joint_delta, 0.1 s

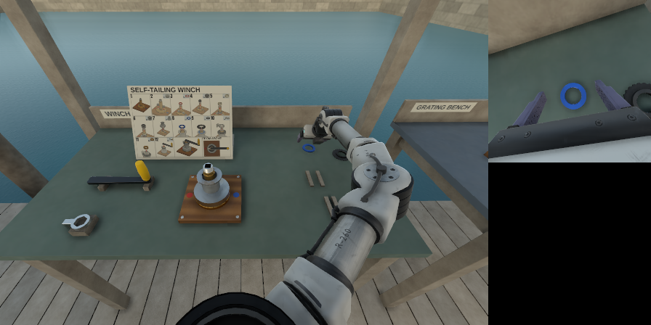R joints 57 96 -107 53 -76 45 3, 938 -379 47, 57 -8 -82, -15 -99 0, 94. Torso joints 593. Base. Camera 253 -8 571, 73 -7 -68, -10 -99 0

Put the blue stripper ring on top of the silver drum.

R501499499503499498502500 B500500500
